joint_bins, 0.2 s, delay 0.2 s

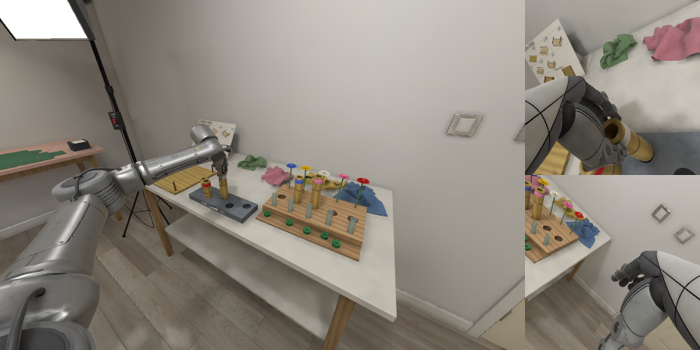R joints 14 106 30 111 -76 91 -148, 413 -381 371, 0 0 -100, 100 0 0, 104, tips 9 -10 133, 25 112 135, 7 113 135, -11 113 131. L joints 63 70 -51 89 60 -73 51, 756 470 154, 0 0 -100, -95 -31 0, 30, tips 15 -26 134, 26 -73 135, 6 -73 135, -11 -46 60. Torso joints 613. Base. Head 21 27. Camera 140 32 522, 83 32 -45, 36 -93 0

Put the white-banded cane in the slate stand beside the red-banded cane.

128 128 128 128 128 128 128 255 128 128 128 128 128 128 128 128 128 128 128 128 126 127 128 128 127 129 128 38 128 128 128 128 128 128 128 128 128 128 128 128 128 128 128 128 128 128
